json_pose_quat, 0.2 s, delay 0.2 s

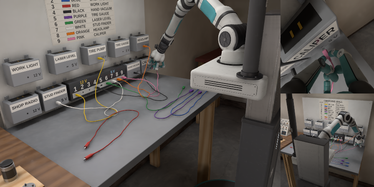R 732 -281 77, 56 -3 -83, -83 4 -56, 39, tips 0 28 100, 14 -1 146, 16 22 109, -16 22 108, -11 -1 144. Base. Camera -279 1069 526, 60 -71 -36, -78 -63 -5
{"arm": {"position": [0.732, -0.281, 0.077], "rotation": [0.201, -0.661, 0.691, -0.212], "gripper": 0.039, "thumb": [0.000, 0.028, 0.100], "index": [0.014, -0.001, 0.146], "middle": [0.016, 0.022, 0.109], "ring": [-0.016, 0.022, 0.108], "little": [-0.011, -0.001, 0.144]}, "base": [0.000, 0.000, 0.000]}

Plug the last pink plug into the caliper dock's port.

{"arm": {"position": [0.739, -0.281, 0.076], "index": [0.002, -0.001, 0.139], "little": [0.000, 0.000, 0.137]}}
